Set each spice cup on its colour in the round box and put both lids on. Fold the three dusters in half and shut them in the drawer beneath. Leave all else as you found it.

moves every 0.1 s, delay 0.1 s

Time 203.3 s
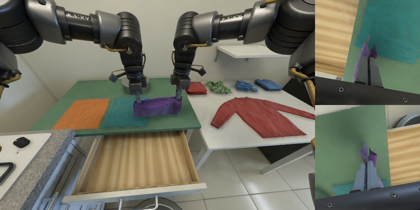C542 R525585356500600501512501401002e570504313 L476586349500600500489500599002e427502310 E499541

R499504471e515498496 L498506474
R499506472500502500500e514500498 L498510475499502500500
R499511474500502500500e512504500 L499515478
R499516476e509507503 L500519481500501500500
R500522480499501500500e507510506 L500523485500501500500
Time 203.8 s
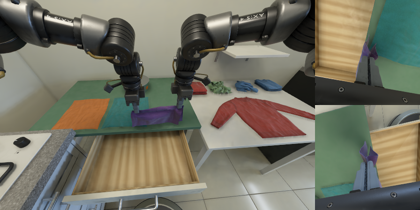C542 R524588341500600501508501400002e578503311 L475590336500600500493500600002e420503310 E499541

R500525485e505512508 L500525489
R501528489e503515509 L500527491
R501528491 L501526492e499521512
R501528493 L500526494
R500528494e501522512 L500527496
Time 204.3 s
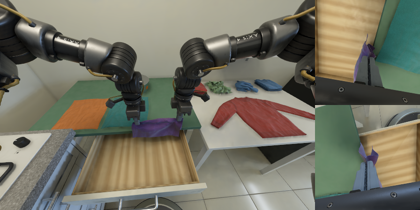C542 R524601333500600500507500400002e580510315 L475603329500600500494500600002e419510314 E499541

R500529497 L500527497
R501530499 L500527498
R501527500 L500524500
R500522499 L500521500
R500517499 L500516500
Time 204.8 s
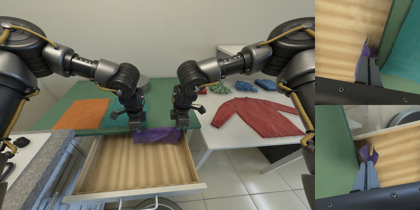C542 R525616331500600500507500400002e579521321 L475617328500600500493500600002e420520319 E499541

R500512500 L500511500
R500506500 L500505500
hold
hold
hold
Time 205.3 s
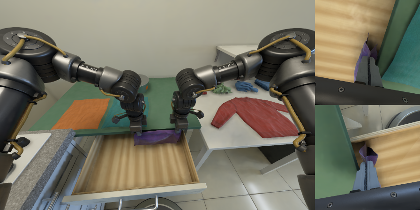C542 R525622331500600500507500400002e579525323 L475622328500600500493500600002e421524321 E499541

hold
hold
hold
hold
hold
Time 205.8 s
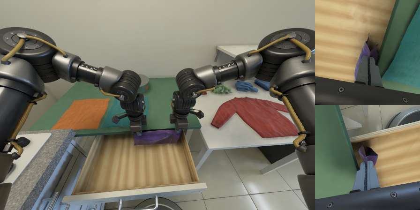C542 R525622331500600500507500400002e579525323 L475622328500600500493500600002e421524321 E499541

hold
hold
R500500500
hold
hold
